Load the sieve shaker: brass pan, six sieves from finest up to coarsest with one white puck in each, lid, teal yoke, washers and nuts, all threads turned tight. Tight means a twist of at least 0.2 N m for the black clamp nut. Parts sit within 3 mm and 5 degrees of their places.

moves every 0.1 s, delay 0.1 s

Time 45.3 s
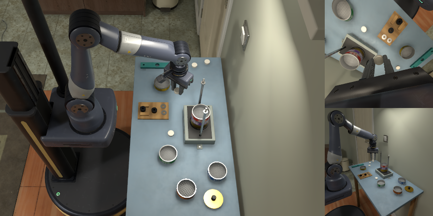C557 R523773445500600501421500562026e446680439

R537492471
R543500473
R540507477
R530520484
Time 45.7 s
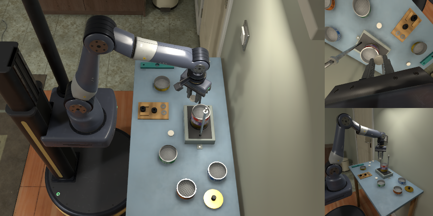C557 R540772434500600500421500562026e461685437

R519533490
R508538495
R501537498
R499526500
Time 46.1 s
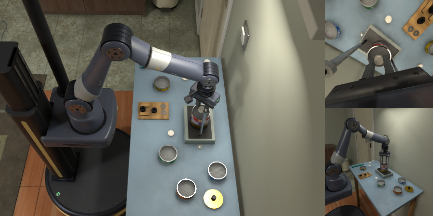C557 R545787431500600500421500562026e470690435

R499516500
hold
R499501500
hold
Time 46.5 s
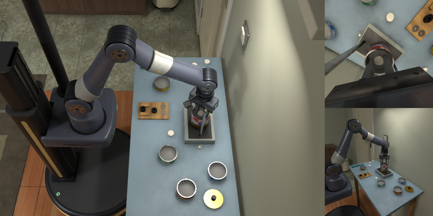C557 R545792431500600500421500562026e472691435

hold
R499499500500500500514
hold
hold
hold
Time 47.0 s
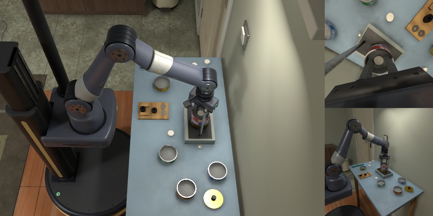C557 R545792431500600500421500562040e472691435

R499498500
R499492500
R499483499
R499470499
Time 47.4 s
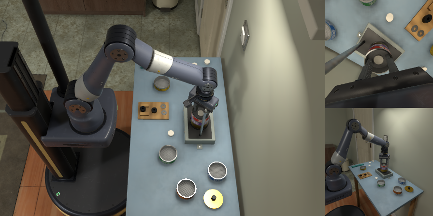C557 R545789431500600500421500562040e470690435

R497459499
R488460497
R477468494
R464482491
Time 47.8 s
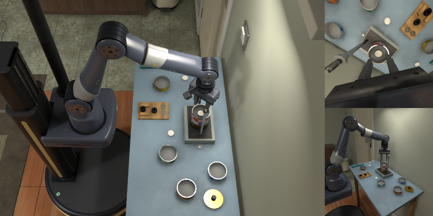C557 R542774430500600500421500562040e461685435

R455494487
R454504480
R461511473
R471519466
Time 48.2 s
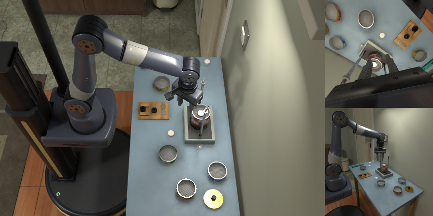C557 R523772423501600500421501562040e445680434

R479524462
R483527459
R486528459
R488529463
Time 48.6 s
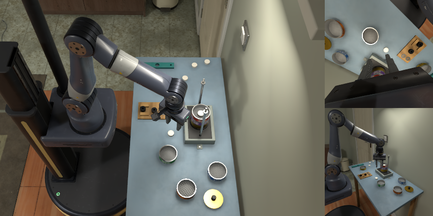C557 R514783406500600501421500562040e447681429

R490530470
R494526481
R498518493
R499509499
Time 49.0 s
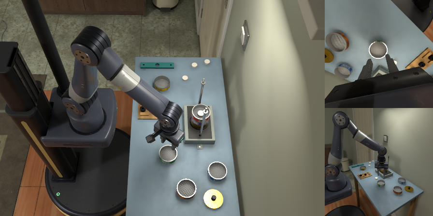C557 R511795396500600501421500562040e453683424

hold
R500500500
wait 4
R500500500
hold
hold
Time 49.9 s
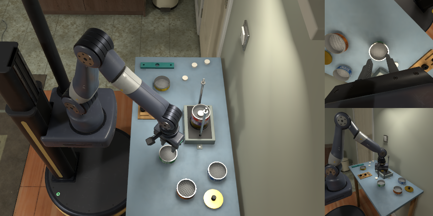C557 R511797396500600500421500562040e453684424

R500503500500500500540
R500507500500500500540
R499510500500500500540
R499511500500500500536
R500510500
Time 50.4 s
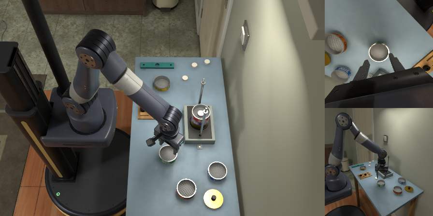C557 R511800396500600500421500562068e456685422

R500510500
R500511500
R499511500
R499510500
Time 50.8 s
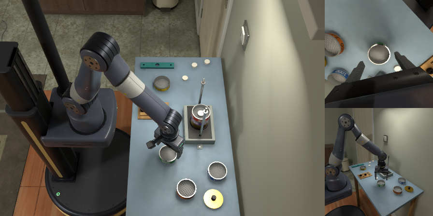C557 R511805396500600500421500562090e459686421

R499511500
R500515500
R500517499
R500516500
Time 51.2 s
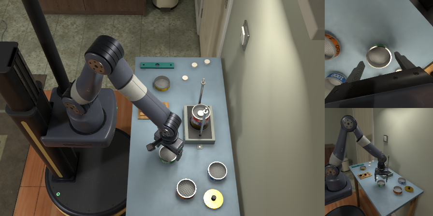C557 R511811396500600500421500562090e463689419

R499512500
R499507500
hold
hold
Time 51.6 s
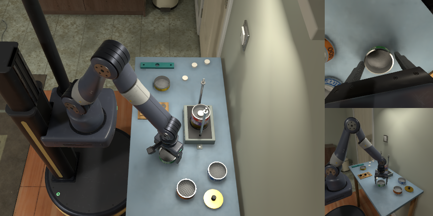C557 R511816395500600500421500562090e465690418

hold
R500499500500500500476
hold
hold
hold
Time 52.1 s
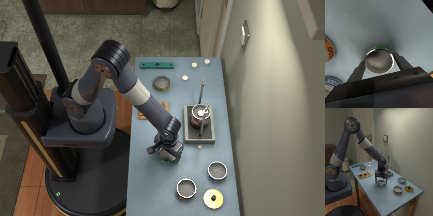C557 R511816396500600500421500562076e465690418

hold
hold
R500496500
R500488501
R502477507
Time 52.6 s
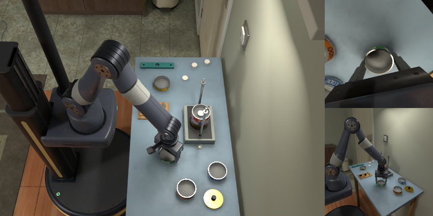C557 R511815396500600500421500562075e464689419

R507465516
R510459524
R512459529
R514459532
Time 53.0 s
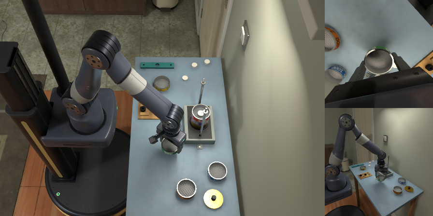C557 R514799404500600500421500562075e455684427

R514460532
R514460532
R514459533
R515460532
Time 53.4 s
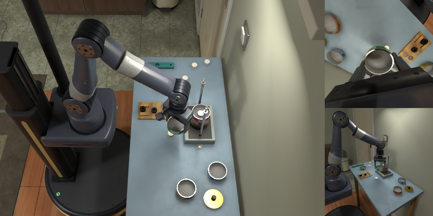C557 R521781418500600500421500562075e448681433

R516462530
R524469525
R536478517
R541494508
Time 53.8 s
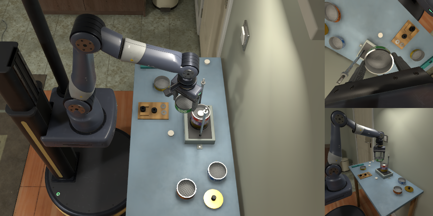C557 R530766430500600500421500562075e453682436

R538508502
R526523499
R513535499
R504536499
